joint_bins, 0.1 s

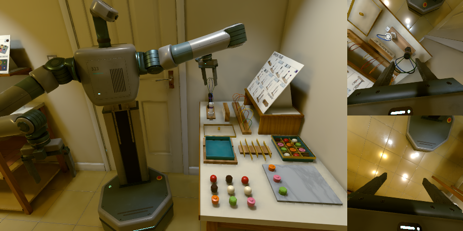R joints 61 50 -68 128 -106 100 -107, 465 -236 79, 0 0 -100, 0 100 0, 128. L joints 126 62 64 127 -90 -79 -69, -114 639 202, 3 16 -99, -82 -57 -12, 73. Torso joints 729. Base. Camera 1152 160 635, -88 14 -45, 18 98 -6

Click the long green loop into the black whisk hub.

128 128 128 128 128 128 128 255 128 128 128 128 128 128 128 127 128 128 128 128
